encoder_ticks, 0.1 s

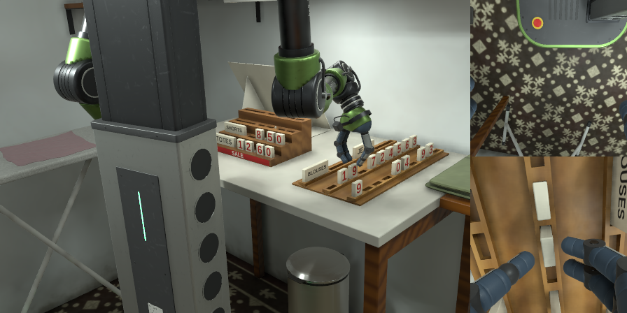R joints -11 -1 92 -35 -106 -72, 437 -205 929, 1 5 -100, 22 97 5, 25, tips 0 -22 146, 12 20 146, -12 20 147. L joints -4 -34 89 -1 -93 -1, 92 221 773, 3 0 -100, -100 9 -3, 126, tips 0 75 145, 12 -74 147, -12 -74 147. Torso joints 816. Base. Camera -772 -704 1398, 75 57 -33, 59 -81 -7
1919,2041,3099,1651,846,1234,25,0,-22,146,12,20,146,-12,20,147,2002,1656,3060,2040,989,2035,126,0,75,145,12,-74,147,-12,-74,147,816,0,0,2048

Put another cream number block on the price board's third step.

1916,2043,3063,1651,872,1251,16,0,-17,146,12,16,146,-12,16,147,2001,1656,3060,2040,989,2035,126,0,75,145,12,-74,147,-12,-74,147,816,0,0,2048
